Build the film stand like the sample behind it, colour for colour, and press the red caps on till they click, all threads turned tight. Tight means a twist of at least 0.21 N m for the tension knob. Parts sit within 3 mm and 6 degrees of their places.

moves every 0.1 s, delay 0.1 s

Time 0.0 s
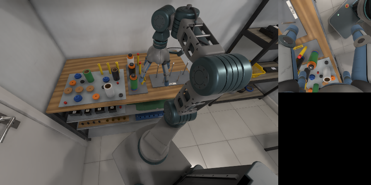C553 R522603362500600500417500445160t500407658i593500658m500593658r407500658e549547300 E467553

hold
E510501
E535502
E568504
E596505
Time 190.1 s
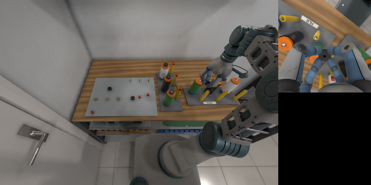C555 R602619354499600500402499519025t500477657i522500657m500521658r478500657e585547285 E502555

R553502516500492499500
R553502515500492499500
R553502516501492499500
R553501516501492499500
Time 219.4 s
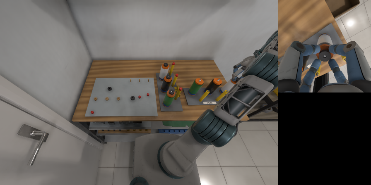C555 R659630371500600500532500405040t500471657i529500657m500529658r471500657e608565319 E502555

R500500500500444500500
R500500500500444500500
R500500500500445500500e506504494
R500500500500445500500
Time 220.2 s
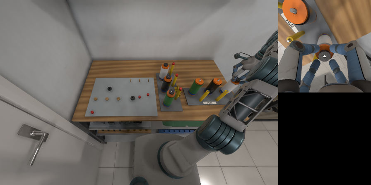C555 R659630371500600500593500537042t500470657i531500657m500530658r470500657e611566316 E502555

R500500500500445500500
R500500500500445500500
R500499500500444500500
R500500500500444500500
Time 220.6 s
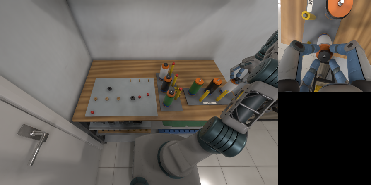C555 R659630371500600500538500593042t500470657i531500657m500530658r470500657e613567315 E502555

R499500500500445500500
R500500500500445500500
R500500500500445500500e505508498
R500500500500445500500e503508498
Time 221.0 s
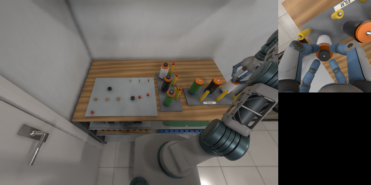C555 R659630371500600500459499591042t500470657i531500657m500530658r470500657e614569314 E502555

R500500500500445500500e504509497
R499499500500444500500
R500500500500444500500
R501501500500445500500
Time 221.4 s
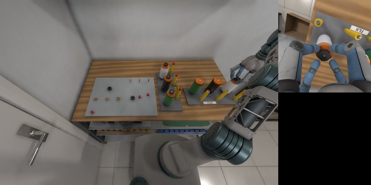C555 R658630371500600500406500533042t500470657i531500657m500530658r470500657e616572313 E502555

R500501500500445500500
R499500500500445500500
R499500500501445500500
R500500500500449500500
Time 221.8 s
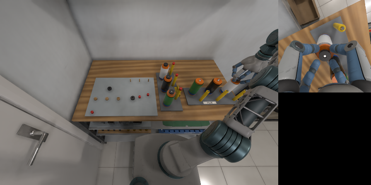C555 R659630371500600500407500463042t500470657i531500657m500530658r470500657e619574314 E502555

R500500499500468500500
R499500500500488501500
hold
R500500500
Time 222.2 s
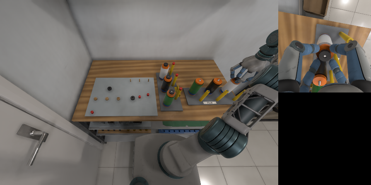C555 R659630371500600500444500417042t500470657i531500657m500530658r470500657e620574315 E502555

hold
hold
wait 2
R500500499
hold
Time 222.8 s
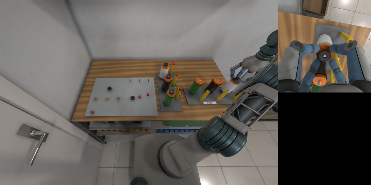C555 R659630371500600500444500417042t500470657i531500657m500530658r470500657e619573315 E502555

hold
hold
R500500501500501500500t500505500i495500500m500495500r504500501
R500500501500502500500
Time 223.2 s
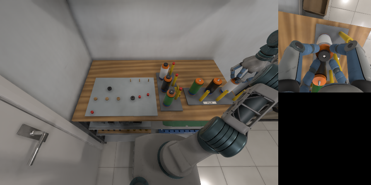C555 R659630370500600500443500418042t500470657i531500657m500530658r470500657e620573315 E502555

R500500501500502500500t500505500i495500500m500495500
Rt500505500i495500500m500495500r505500500
R500499500500501500500t500505500i495500500m500495500r506500500
R500499500500505500500t500505500i495500500m500498500r506500500
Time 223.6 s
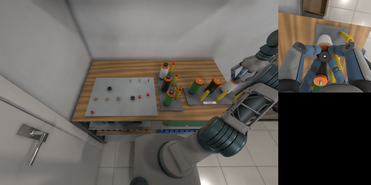C555 R659630371500600500442500419030t500476658i525500658m500525658r475500658e619573315 E502555

R500500500500523500500t500501499i499500499r501500499
R500500499500543500500t500507496i488500494m500487494r511500494
R500500499500553500500t500514492i478500488m500477488r521500488
R500500500500556499500t500519490i471500484m500470483r529500484
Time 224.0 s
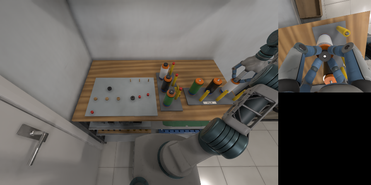C555 R659630371499600500413500450027t500477657i523500657m500523658r477500657e619573314 E502555

R500499500500556499500m500472484r527500485
R499499500500555500500
R499499500500555500500e488492501
R499499500500555500500
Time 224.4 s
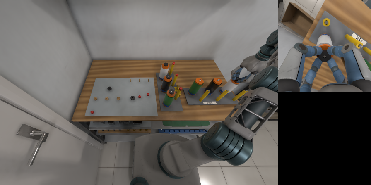C555 R659630371500600500404500529025t500478656i522500657m500523657r478500657e618574313 E502555

R499499500500555500500e493492504
R500499500500555500500
R500499500500555500500
R500499500500555500500
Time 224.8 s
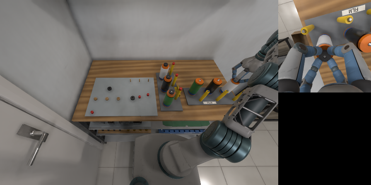C555 R659630370500600500446500584025t500478656i522500657m500522657r478500657e614570314 E502555

R500499501500555500500
R500499501500556500500
R500499501500556500500
R500499501500555500500
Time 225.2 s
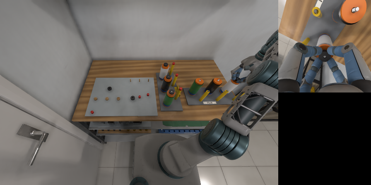C555 R659630370500600500533500594025t500478656i522500657m500522657r478500657e613568315 E502555

R500499501500555500500
R500499500500555500500
R500499500500555500500
R500499501500556500500
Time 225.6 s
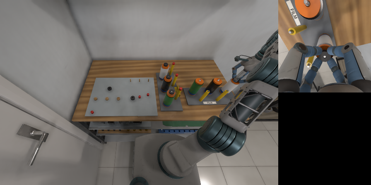C555 R659630370500600500586500550025t500478656i522500657m500522657r478500657e612567316 E502555

R500499501500556500500
R500499500500555500500e498498501
R500499500500555500500
R500499500500556499500
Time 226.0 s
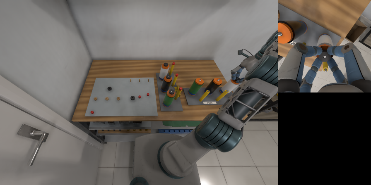C555 R659630370500600500593500463025t500478656i522500657m500522657r478500657e611566317 E502555

R500499500500557499500
R500499500500557500500
R500499500500556500500e499499501
R500499500500553500500
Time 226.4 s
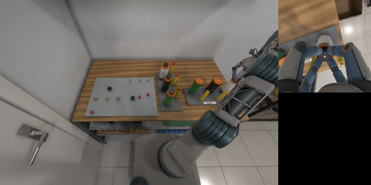C555 R659630371500600500538500407025t500479656i522500657m500523657r478500657e609565319 E502555

R500499500500534500500
R500500500500514500500
hold
hold
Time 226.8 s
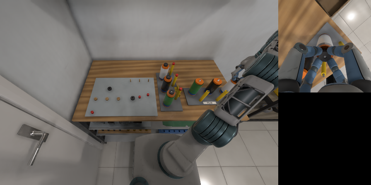C555 R659630371500600500500500400025t500479656i522500657m500523657r478500657e609565319 E502555

R500500500500503500500t500513494i479500489m500478489r521500489
R500500500500505500500t500504498i493500497m500492497r507500497
R500499500t500499500i501500500m500501500r499500500
R500497500t500497500i503500500m500503500r497500500
R497491499500499500500t500495500i505500500m500505500r495500500
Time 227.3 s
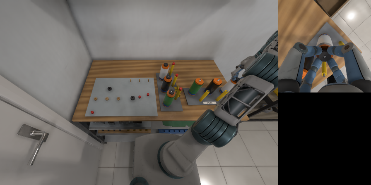C555 R659630371500600500498500400027t500477657i523500657m500524658r477500657e608565319 E502555

R492482499500496500500t500487500i513500499m500513499r487500499
R481476499500491500500i513500500m500511500r489500500
R470475498500487500500t500492501i508500500m500508500
R457482496500482500500
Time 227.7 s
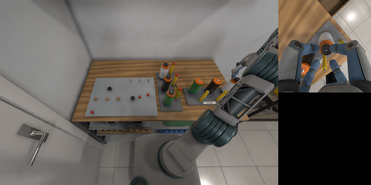C555 R655624370500600500504500400049t500466657i533500657m500534657r467500657e606562318 E502555

R448491495500478500500
R444497495500476500500
R443500496500476501500
R443500495499476501500e474488478
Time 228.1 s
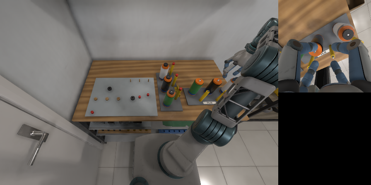C555 R635619368501600500533500406054t500464658i536500657m500536658r464500657e592552310 E502555

R443500495499476501500e477491479
R444500495500476501500e478492480
R443501496500476501500e480494481
R443501496499476500500
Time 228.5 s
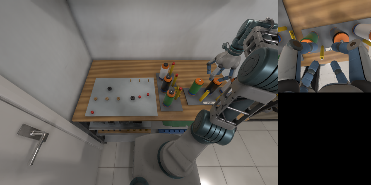C555 R614619366501600500560500420054t500464658i536500657m500536658r464500657e581547300 E502555

R444500496499477500500
R443500496500476501500
R443500495500476501500
R444500495499476501500
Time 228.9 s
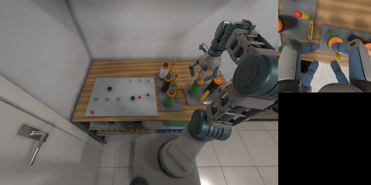C555 R590620364501600500584499446054t500464658i536500657m500536658r464500657e574546293 E502555

R444500496499476501500
R444501496500476501500
R444501495500477501500e496500501
R443502495499477501500
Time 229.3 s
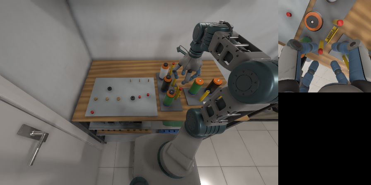C555 R563620362501600500599500483054t500464658i536500657m500536658r464500657e569546290 E502555

R444505496499476500500
R445512496500477500500
R448519495500478501500
R451525496500479501500
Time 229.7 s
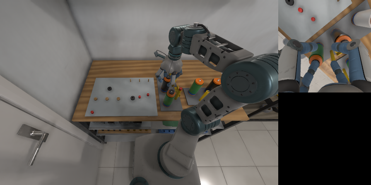C555 R539622359501600500598499518054t500464658i536500657m500536658r464500657e566546294 E502555

R452529496500479501500
R452530496500480501500
R453530496500480501500
R453530496500480501500
